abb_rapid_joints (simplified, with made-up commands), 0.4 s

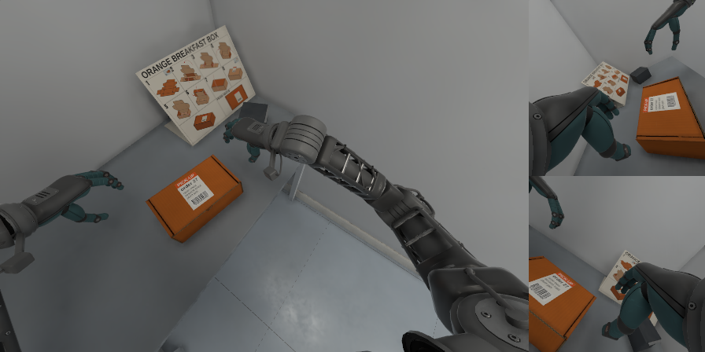R joints 37 36 -32 124 36 -73 25, 548 -101 1011, 32 17 -93, 82 43 36, 70, tips 15 4 124, 21 89 126, 4 90 126, -13 90 121. L joints 25 39 -3 116 66 -82 -10, 537 245 1003, 17 -19 -97, -75 62 -25, 60, tips 15 -9 124, 21 -84 125, 4 -85 125, -12 -85 122. Torso joints 288. Base. Camera 220 -27 1435, 45 -20 -87, -41 -91 0
T_ROB_R: MoveAbsJ [37.1,35.7,-31.6,124.3,35.9,-73.2,24.7], v10, fine, tool0;
T_ROB_R: g_MoveTo 70.0;
T_ROB_R: Set_thumb [14.8,4.4,124.2];
T_ROB_R: Set_index [20.9,89.3,125.8];
T_ROB_R: Set_middle [3.5,89.6,125.7];
T_ROB_R: Set_ring [-12.8,89.7,121.3];
T_ROB_L: MoveAbsJ [25.1,38.8,-2.8,116.0,65.7,-81.6,-10.2], v10, fine, tool0;
T_ROB_L: g_MoveTo 60.2;
T_ROB_L: Set_thumb [15.4,-9.3,124.2];
T_ROB_L: Set_index [21.1,-84.3,125.2];
T_ROB_L: Set_middle [4.1,-84.6,125.4];
T_ROB_L: Set_ring [-12.4,-85.3,121.6];
Set_torso [287.9];
Set_base [0.0,0.0,0.0];

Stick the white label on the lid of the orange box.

Stop;
